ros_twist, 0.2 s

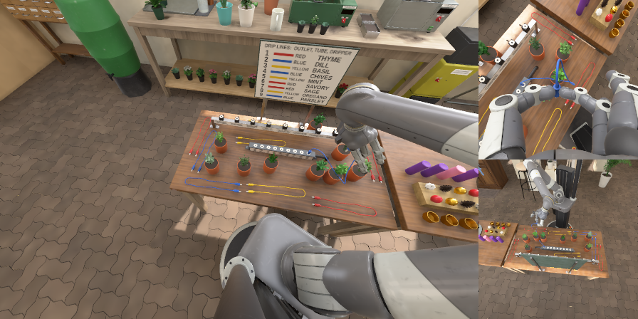R 543 28 330, 38 -37 -85, -58 -81 10, 6, tips 0 -18 159, 30 96 176, 0 11 161, -30 98 175. Base. Head 35 61. Camera -6 194 857, 40 28 -87, 57 -82 0

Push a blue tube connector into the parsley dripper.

twist: {linear: {x: 0.168, y: 0.016, z: 0.074}, angular: {x: -0.29, y: -0.50, z: 0.38}}
gripper: {position: 0.000}
thumb: {thumb_x: 0.000, thumb_y: 0.000, thumb_z: 0.000}
index: {index_x: 0.000, index_y: 0.000, index_z: 0.000}
middle: {middle_x: 0.000, middle_y: 0.000, middle_z: 0.000}
ring: {ring_x: 0.000, ring_y: 0.000, ring_z: 0.000}
cmd_vel: {linear: {x: 0.000, y: 0.000}, angular: {z: 0.00}}
head: {pan: 0.00, tilt: 0.00}
